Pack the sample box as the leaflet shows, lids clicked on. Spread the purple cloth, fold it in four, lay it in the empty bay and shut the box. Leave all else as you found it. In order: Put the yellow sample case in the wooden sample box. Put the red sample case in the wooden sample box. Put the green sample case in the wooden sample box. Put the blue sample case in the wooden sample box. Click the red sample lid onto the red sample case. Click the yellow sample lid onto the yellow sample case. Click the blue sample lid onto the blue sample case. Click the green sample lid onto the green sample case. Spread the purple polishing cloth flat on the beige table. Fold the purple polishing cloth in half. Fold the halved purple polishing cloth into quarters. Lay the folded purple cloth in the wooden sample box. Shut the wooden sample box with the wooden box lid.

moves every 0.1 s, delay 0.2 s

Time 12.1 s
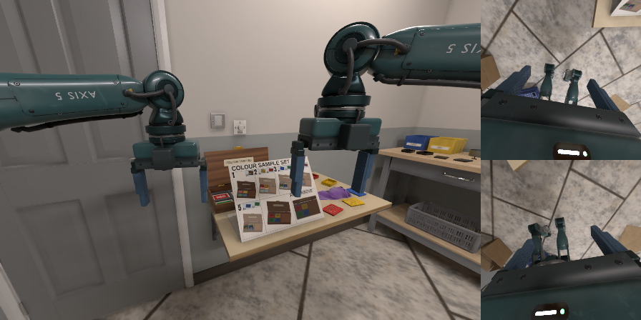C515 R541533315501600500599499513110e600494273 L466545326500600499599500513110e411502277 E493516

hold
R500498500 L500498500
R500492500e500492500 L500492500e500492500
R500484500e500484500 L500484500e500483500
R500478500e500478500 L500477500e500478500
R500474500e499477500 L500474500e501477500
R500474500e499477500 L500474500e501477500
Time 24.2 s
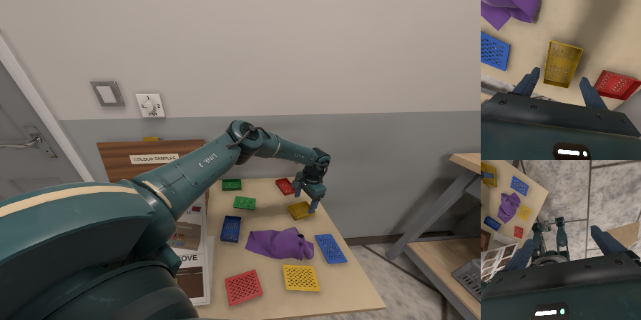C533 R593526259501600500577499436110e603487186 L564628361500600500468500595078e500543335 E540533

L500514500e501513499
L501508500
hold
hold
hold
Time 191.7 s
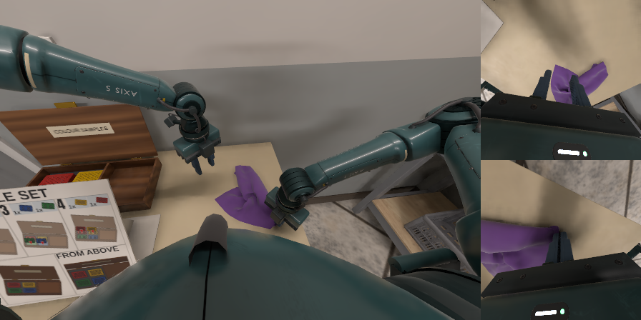C548 R532629300500600500568500427002e599542308 L475597327500600500576500565037e416508294 E492548

L513519489500535501500e509511508
L513520489500534500500e509511507
L513521489500533500500e509513507
L512521490500529500500e509514507
L510517492500522500500
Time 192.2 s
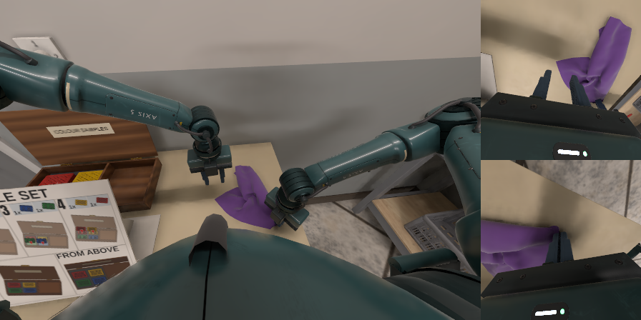C548 R532629300500600500568500427002e599542308 L482608321500600500600500507037e421515299 E492548

L506510496500512500500
L502504499
L500501500
L500501500
L500501500
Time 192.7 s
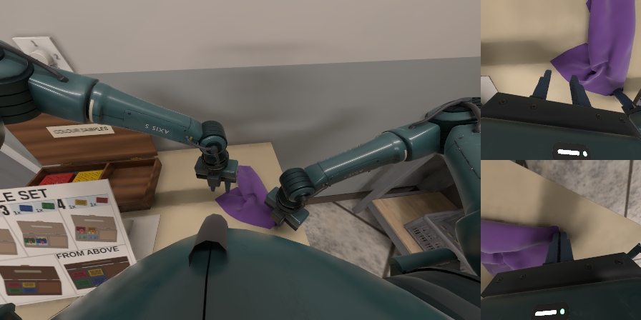C548 R532629300500600500568500427002e599542308 L485613319500600500599500486037e424518300 E492548

hold
hold
L497508501500499500497
L495517501
L493526501500498500500
L493529501
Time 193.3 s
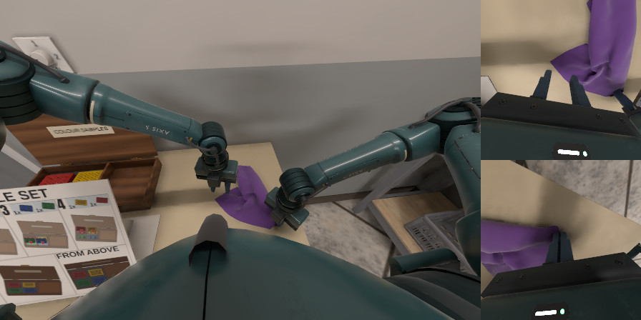C548 R532629300500600500568500427002e599542308 L484616319500600500599500486034e423521301 E492548

L495526501500498500500
L498521501
L499515500
L500511499
L500507500
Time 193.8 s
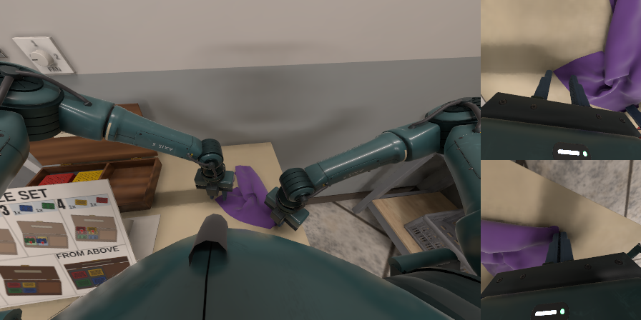C548 R532629300500600500568500427002e599542308 L482629320499600499599500489034e424529302 E492548

L500505500
hold
hold
L500503500500500500490
L500503500500500500490
L499503500500500500490
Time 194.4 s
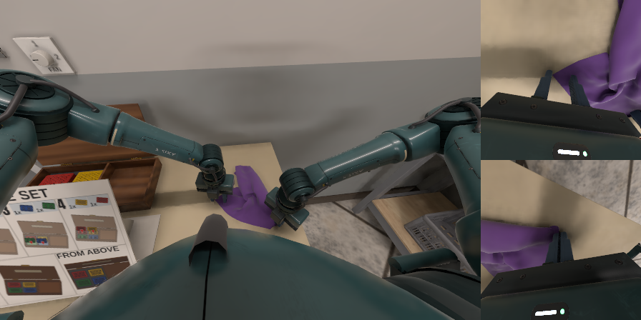C548 R532629300500600500568500427002e599542308 L482631320500600500599500489033e425530303 E492548

L499503500500500500490
L499503500500500500490
L499503499500500500493
L499503499500500500493
hold
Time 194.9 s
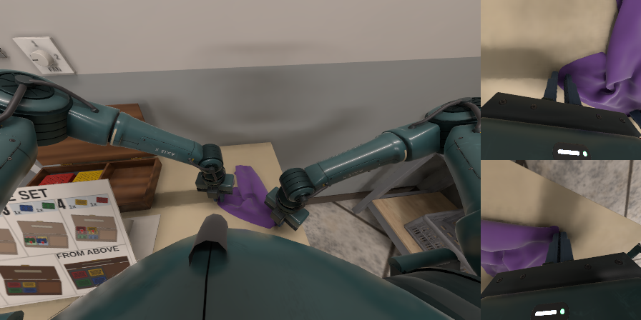C548 R532629300500600500568500427002e599542308 L482631320500600500599500489006e424530302 E492548

hold
L499503499499500501495
hold
hold
L499503499500500500500
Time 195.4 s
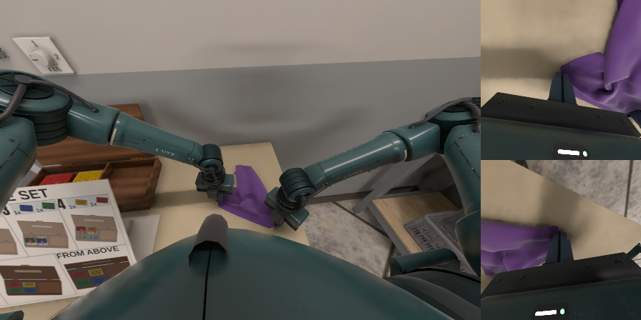C548 R532629300500600500568500427002e599542308 L482631320500600500599500489002e424530302 E492548

hold
hold
hold
R500489506500498500500 L499491503500497500500e500491499
R499476512500496500500 L499477507500494500500
R498464518500495500500e504474498 L499462511500491500500e498488498
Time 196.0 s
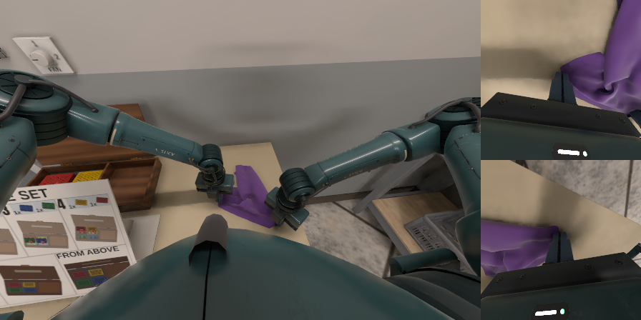C548 R532628301500600500569500427002e600541308 L481629320500600500600500491002e424528302 E492548

R498458521500493500500e504471496 L498454513499490500500e492475493
R498456526500492500500e504472495 L497451517500488500500
R498457529500492500500 L498453518500486500500
R498458534500491500500 L498456521500486500500
R497460539500490500500 L497459525500486500500
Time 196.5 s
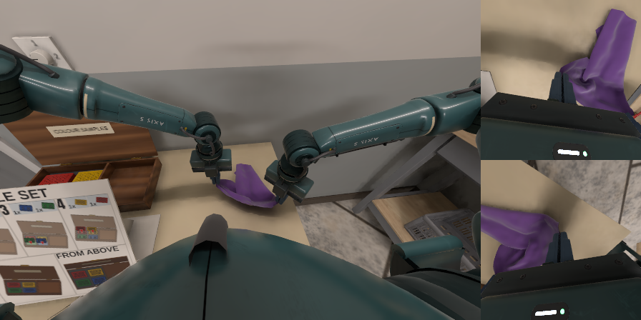C548 R531606313500600500577500436002e602527306 L481606328500600500599500511002e421516299 E492548

R497461542500490500500 L498461527500485500500
R497462543500490500500 L498462527500484500500
R497462543501490500500 L497462527500484500500
R497462543501489500500e484485506 L497461527500484500500
R497464543500489499500e481484507 L497462527500484500500
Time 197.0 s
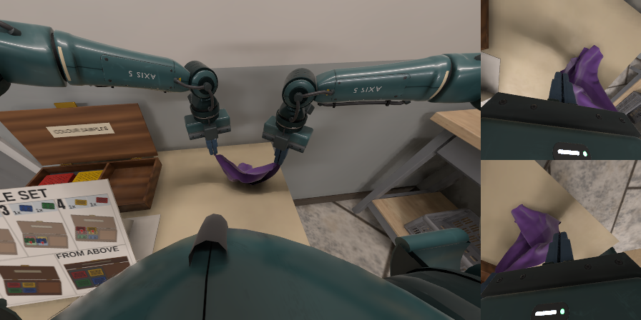C548 R530585335499600500587500451002e599519306 L479585342500600500592500538002e422509297 E492548

R497466544501489500500 L498465528500484500500
R497472545501490500500 L497472529500484500500
R497479546501490500500 L497479530500485500500
R497486547501490500500 L497486530500486500500
R497493545501491500500 L497493529500487500500
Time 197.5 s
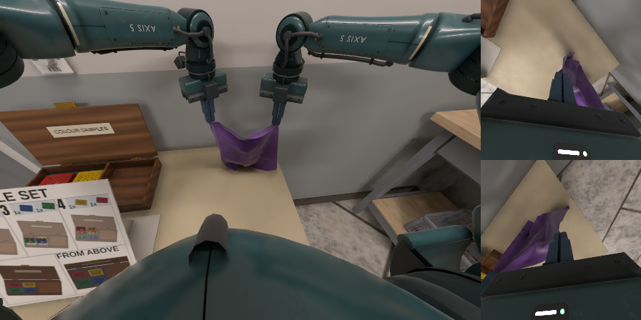C548 R528568358500600500595500469002e587514312 L478568357500600500577500563002e431507298 E492548

R498507535501493499500 L498507523501489501500
R499520523501495499500 L498521515501491501500
R501531507 L500531502500495500500e500510503
R501536493 L501535490499498500500
R503538479 L503537478498500501500
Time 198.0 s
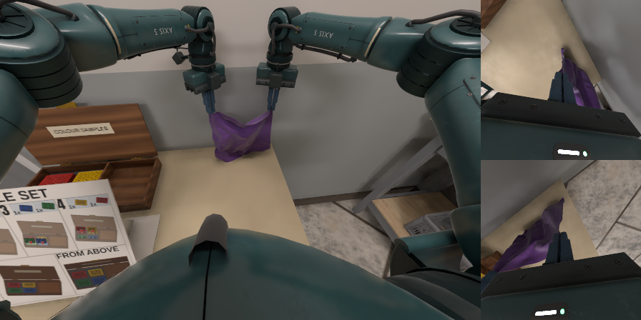C548 R527573373500600500598500480002e577519316 L477574366500600499565501576002e439514301 E492548

R504538470500500500500e524509494 L504538470498500501500
R505539465e525508492 L504538466497500501500
R505538464 L504537465496500502500
R505536464 L505536465495500502500
R505534464 L505534465496500502500
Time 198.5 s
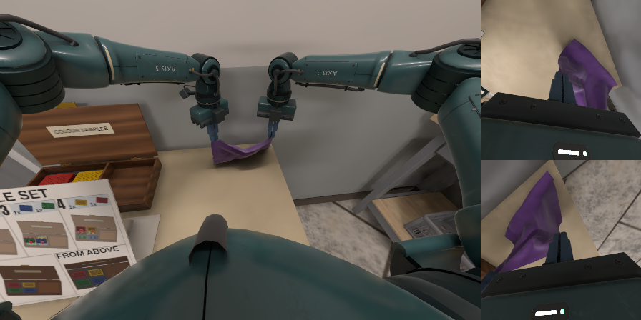C548 R529594358500600501598500480002e588525314 L479594351498600495565506576001e432516301 E492548

R505533463 L505533464496500502500
R505532463 L505532463495500502500
R505531463 L505531464495500501500
R505529463 L505530464495499501500e505508503
R504526464 L504526465495499502500
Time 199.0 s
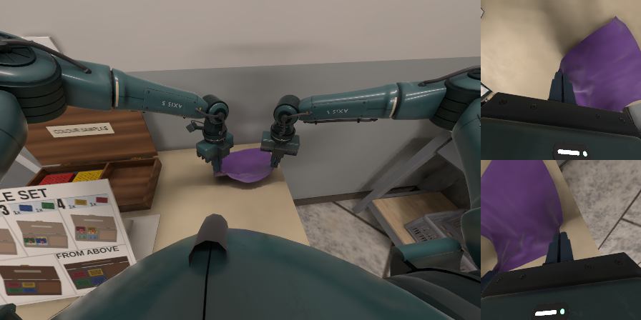C548 R532611339500600501598500480002e597532310 L481612332494599487565514575001e430520302 E492548

R505523466 L504522467496500502500
R505520469e507505496 L504519469496500501500
R504517471 L504517471497500501500
R503515475499500500500 L504515476498500501500
R503515480 L503515481498500501500
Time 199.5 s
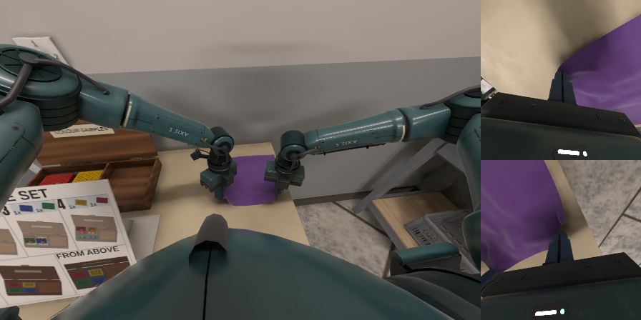C548 R534624322500600501598500480002e601536308 L484624314492598480564521574001e433524303 E492548

R501512489 L501512490
R500508497 L500508497
R500504500
hold
hold
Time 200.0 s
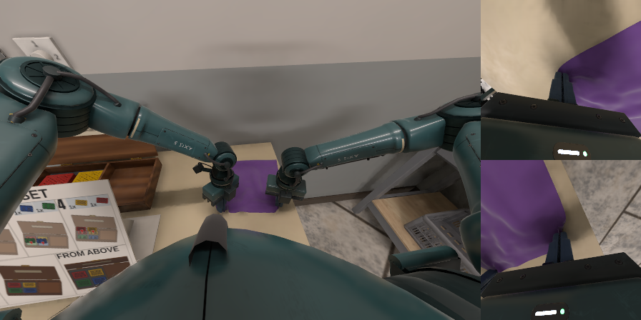C548 R535629316500600500598500480002e601539307 L484629309491597478563523574001e434527304 E492548

R501500500500500500525 L500500500500500500526
hold
R502500500 L499500499
R502499500 L498500498e496504500
R504499499 L497500497e493506500
R506497499 L497499495e490505499
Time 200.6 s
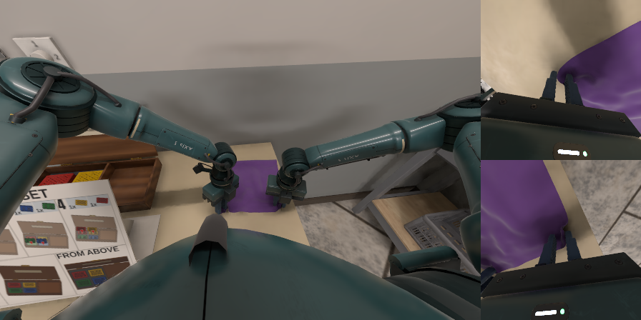C548 R535629316500600500598500480027e601539307 L484629309491597478563523574026e434527304 E492548

R508491498 L495495494e490498498
R508483499500501500500 L494491494e493494498
R506473502500506501500 L496482496e493487497
R503470507499512501500 L497476498500498500500e493483496
R499477516498520501500 L497474508502492499500
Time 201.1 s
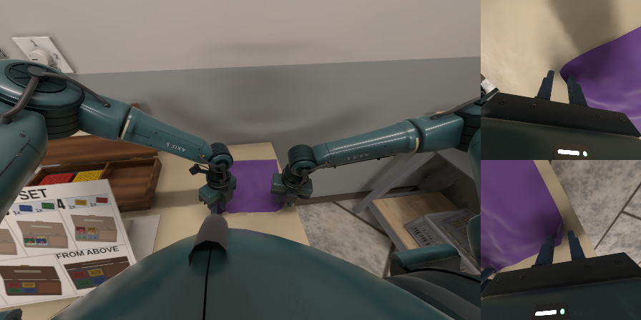C548 R539623316500600500598500479027e607536303 L482626307491597478563523574027e429525303 E492548

R497487523498525501500 L496477517503486498500
R496494525498527501500 L496485523504482498500
R496496524498527501500 L496492526505480498500
R496496523499527502500 L496496527505479498500
R497496523499527502500e496498503 L496496528505479497500
